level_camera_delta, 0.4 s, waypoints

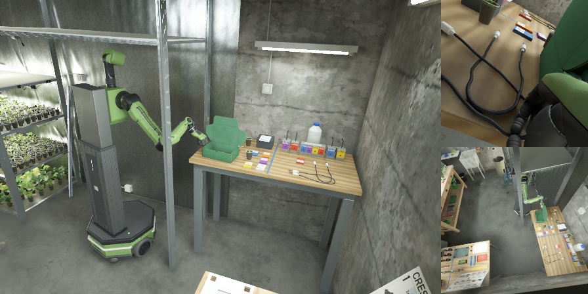R -101 813 1855, 14 99 7, 88 -10 -46, 0, tips 18 34 107, 20 51 108, 6 44 74, -10 41 66. Base. Camera 1688, 2 40 92, 100 -4 0

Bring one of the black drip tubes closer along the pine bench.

R486464507500500499501t501512495i501493495m500500497r500500497 B500500500
